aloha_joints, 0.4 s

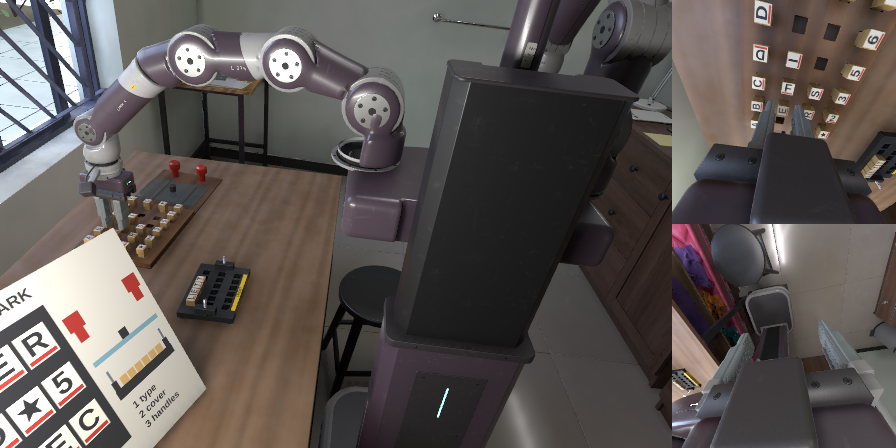R joints -5 -5 22 129 0 34 4, 306 -167 279, 0 0 -100, 0 -100 0, 94. L joints 87 70 12 51 1 46 -92, 89 720 60, 1 0 -100, -8 -100 0, 26. Torso joints 786. Base. Camera -739 223 661, 84 1 -54, 8 -99 10
[1.520, 1.228, 0.218, 0.894, 0.009, 0.799, -1.606, 0.28, -0.080, -0.082, 0.387, 2.247, 0.002, 0.590, 0.078, 1.00, 0.786, 0.000, 0.000, 0.000]

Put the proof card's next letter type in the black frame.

[1.521, 1.250, 0.217, 0.880, 0.010, 0.791, -1.607, 0.28, -0.081, -0.082, 0.387, 2.247, 0.001, 0.590, 0.079, 1.00, 0.786, 0.000, 0.000, 0.000]
